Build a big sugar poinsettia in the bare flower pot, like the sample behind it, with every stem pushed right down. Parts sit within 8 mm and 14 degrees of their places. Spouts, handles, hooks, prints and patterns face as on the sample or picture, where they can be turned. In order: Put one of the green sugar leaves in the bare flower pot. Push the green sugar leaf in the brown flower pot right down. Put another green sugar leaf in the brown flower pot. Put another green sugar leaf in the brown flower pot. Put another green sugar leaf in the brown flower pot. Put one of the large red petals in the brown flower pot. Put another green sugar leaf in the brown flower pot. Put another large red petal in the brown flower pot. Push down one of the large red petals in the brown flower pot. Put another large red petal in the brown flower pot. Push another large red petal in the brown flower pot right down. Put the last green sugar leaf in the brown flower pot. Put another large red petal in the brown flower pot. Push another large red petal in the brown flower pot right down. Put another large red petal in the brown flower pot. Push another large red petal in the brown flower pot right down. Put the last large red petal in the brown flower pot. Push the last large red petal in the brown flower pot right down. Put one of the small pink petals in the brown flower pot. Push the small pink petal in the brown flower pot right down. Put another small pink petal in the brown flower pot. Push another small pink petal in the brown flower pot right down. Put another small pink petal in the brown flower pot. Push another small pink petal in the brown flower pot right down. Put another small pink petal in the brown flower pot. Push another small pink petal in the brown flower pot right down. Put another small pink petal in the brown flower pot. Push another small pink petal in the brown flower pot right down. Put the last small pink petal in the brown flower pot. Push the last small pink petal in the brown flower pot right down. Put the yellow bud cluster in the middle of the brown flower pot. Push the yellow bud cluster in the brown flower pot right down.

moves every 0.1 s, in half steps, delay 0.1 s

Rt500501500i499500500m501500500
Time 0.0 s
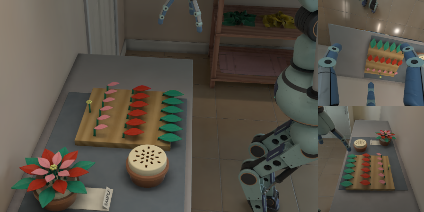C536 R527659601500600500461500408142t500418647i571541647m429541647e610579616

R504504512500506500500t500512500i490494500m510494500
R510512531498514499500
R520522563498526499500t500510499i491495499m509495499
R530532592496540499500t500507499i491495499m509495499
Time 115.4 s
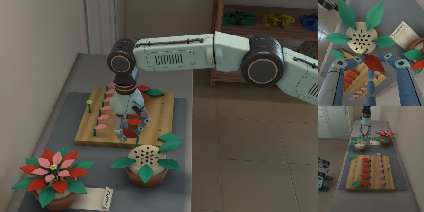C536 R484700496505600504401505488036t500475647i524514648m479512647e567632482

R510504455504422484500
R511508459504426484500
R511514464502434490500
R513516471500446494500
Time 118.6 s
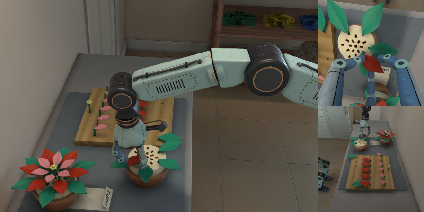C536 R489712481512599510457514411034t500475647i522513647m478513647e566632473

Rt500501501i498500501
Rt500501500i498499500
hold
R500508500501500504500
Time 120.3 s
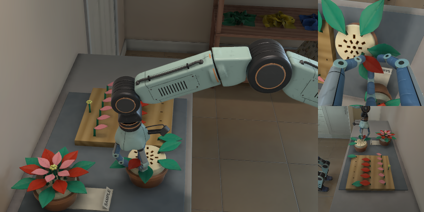C536 R490714481509599511457513411035t500476647i523512646m477513647e567629472

R500490500t500493500i505504501m495503500
R501472503499502502500i504503501
R505462508497512501500i502502500m498501499
R516472527494536500500m500500499
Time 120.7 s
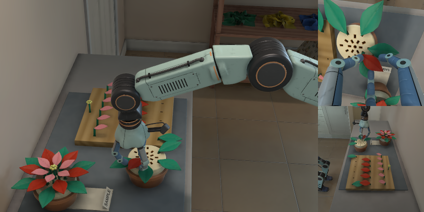C536 R490711481508599510456513411045t500470647i526515647m473515647e568627473

R525486547492558499500
R530496558491572501500m501500500
R534504559490576503500
R535506557490576503500
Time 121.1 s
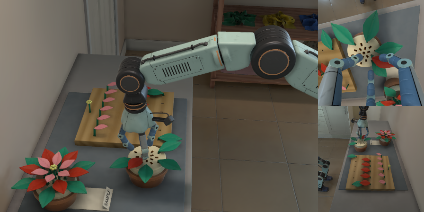C536 R494708489510599501425508434046t500469647i527515646m473515646e571622479

R535506557492576505500
R536508560494576506500
R536506560493576508500
R535506557495576509500
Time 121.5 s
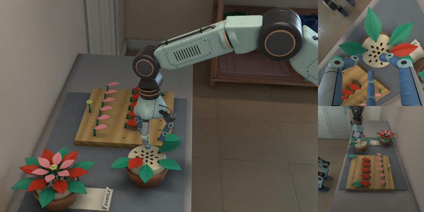C536 R502709502504599490401502485046t500469647i527515646m474516646e577615488

R535508555495576509500
R535510555497576509500
R535516555499576508500
R535530555501574509500
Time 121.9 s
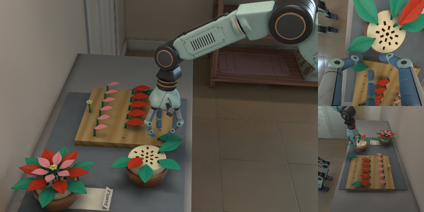C536 R508711514490599488409496542046t500469647i527515646m474516646e584607494

R532540552501572509500
R529542544502562507500
R524538534504550506500
R517532523502534505500
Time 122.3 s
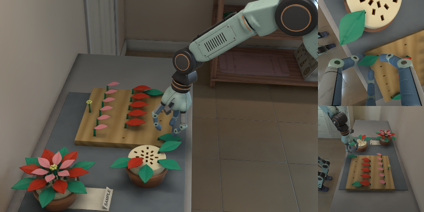C536 R515719526480598496444491582046t500469647i527516646m474516646e588604497

R510524514501522503500
R504512508502510501500
hold
hold
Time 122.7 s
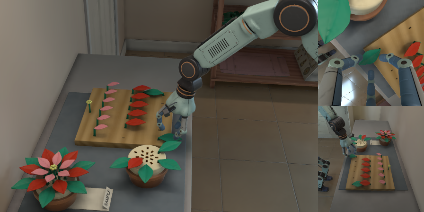C536 R517724530477597502460489591046t500469647i527516646m474516646e588605498

hold
R501510498500496500500t500498499i502501500m498501500
R499522497500494500500
R499528497m498501500
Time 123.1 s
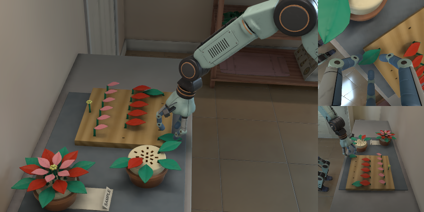C536 R517725529477597502459489590047t500469647i527516646m473516646e587605498

R499526497500498500500t500499500
R496518499
R491510501
R489506502
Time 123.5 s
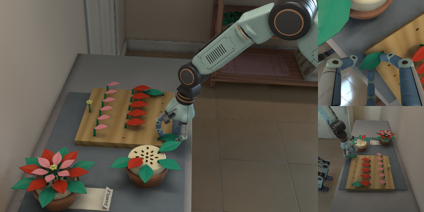C536 R517730529477597501457489590050t500467646i529517646m472517646e585608499

R489504502
R491500501
hold
hold
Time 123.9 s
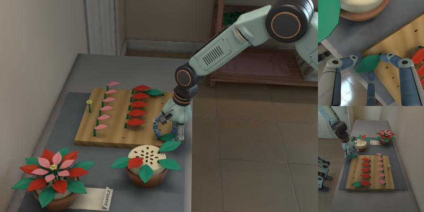C536 R514731529477597501457489590050t500467646i529517646m472517646e584610499

hold
Rt500503500i498499500m502499500
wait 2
Ri498499500m502499500
Rt500501500
Rt500502500i498499500m501498500
hold
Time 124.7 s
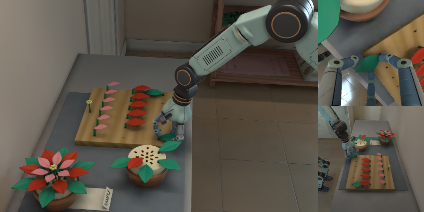C536 R514730529477597501457489590046t500469647i526515646m473516647e584610499

Rm501497500
Rt500502500
hold
Rm502498500
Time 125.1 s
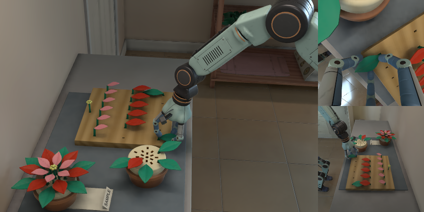C536 R514730529477597501457489590044t500470647i525514646m473515647e584610499

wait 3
R498498499
R498494499
R500492500
R500492500
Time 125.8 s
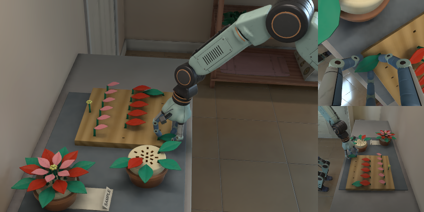C536 R514730529477597501457489590044t500470647i525514646m473515647e584610499

R500492500
R500492500
R500494500
hold
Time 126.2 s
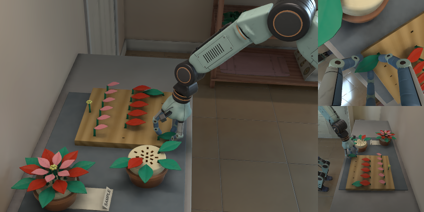C536 R514728529477597501457489590044t500470647i525514646m473515647e585609499

hold
hold
R499498502
R499496502
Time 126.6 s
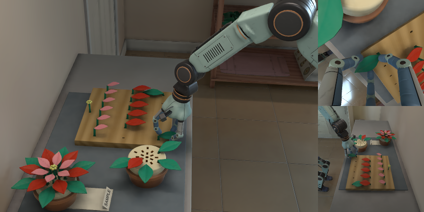C536 R514728529477597501457489590043t500470647i525514646m473515647e585608499

R500492500
R500490500
R500486500
R498480499500498500500
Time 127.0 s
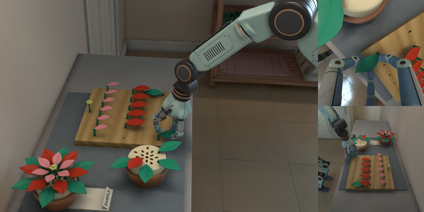C536 R514726529477597501457489590043t500470647i525514646m473515647e585608498

R499464497500492500500
R495450496500480500500
R489450490500456500500
R483458483500432500500
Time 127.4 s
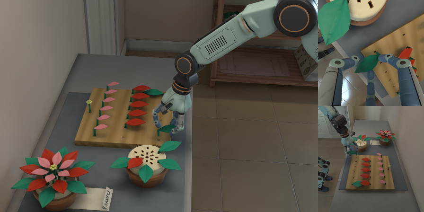C536 R514719529477597500451488586043t500470647i525514646m473515647e588604497

R477464481500422500500
R473468480500420500500
R470470476501418498500
R466472475501420498500
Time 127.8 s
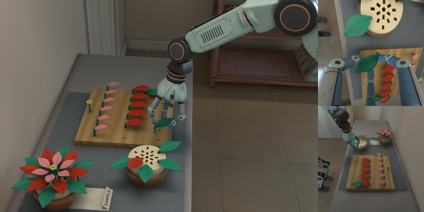C536 R509710524480597488413488547043t500470647i525514646m473515647e587605498

R463480472498418499500
R462492469498420499500
R465500468500428500500
R470506472499438502500
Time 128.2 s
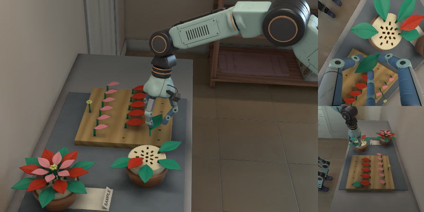C536 R502706518492597479401489488043t500470647i525514646m473515647e581613498

R478512479499456502500
R486518486500472500500
R495512492500486500500
hold
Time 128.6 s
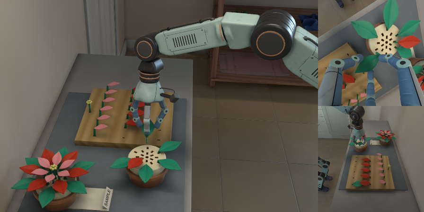C536 R497708513499597477412489455043t500470647i525514646m473515647e575622497

R500500500
hold
hold
R504504499497500501500
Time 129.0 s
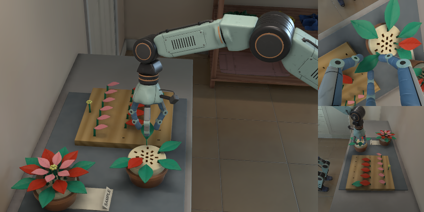C536 R497709513500597477412489453043t500470647i525514646m473515647e575623497

R507510498496500501500
R505512498496500501500
R501510498496498501500
R497508501495498502500
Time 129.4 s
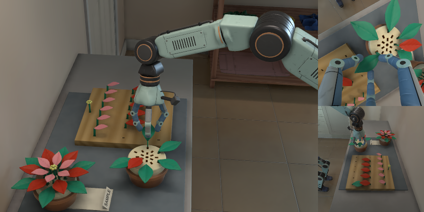C536 R498710512499597475412487453043t500470647i525514646m473515647e575623498

R499508502497498501500
R500506500506496500500
R499504497516496502500
R499502497515498501500
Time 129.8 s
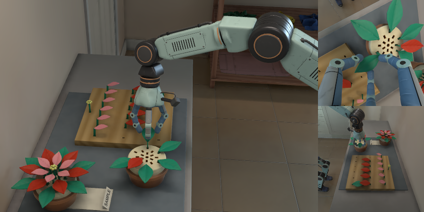C536 R498712512499597475414486451043t500470647i525514646m473515647e575623498

hold
hold
hold
R501504496511502500500
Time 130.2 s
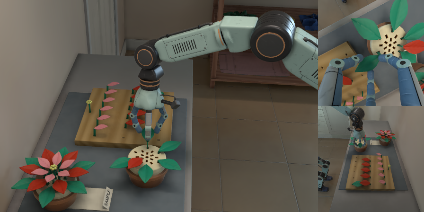C536 R498712512499598481414489450043t500470647i525514646m473515647e575622496

R500506494522502497500
R498506493520500499500
R499508497513500498500
R500514500t500499500m505499499
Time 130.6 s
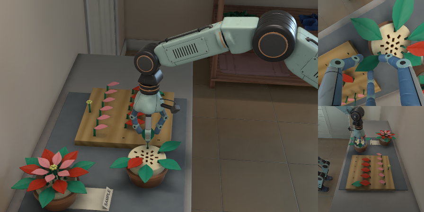C536 R498713512499600492414495450043t500470647i525514646m473515647e575620493

R502518501t500498499i498499501
R500516500m505499499
R500514500m505499499
R500510500t500502499m504498499
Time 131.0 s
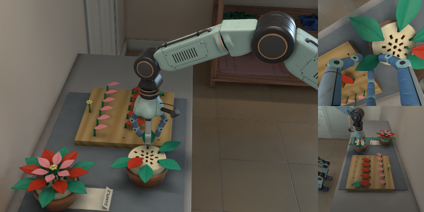C536 R498716512500600494414497450044t500468646i525514647m476515647e574620492

R500512500t500504499m503497498
hold
hold
hold
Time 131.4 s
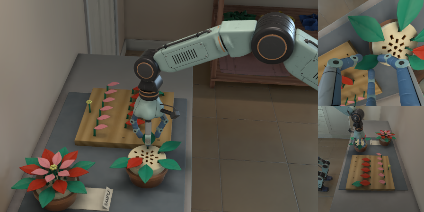C536 R498717512499600494414496450041t500469646i523513646m477514646e574621492

R500502500t500501501m500499501
R500498500t500501500m500499500
R500496500t500499500i501500500m499500500
R500492500t500497499i503501499m498501499
R501478503502504501500
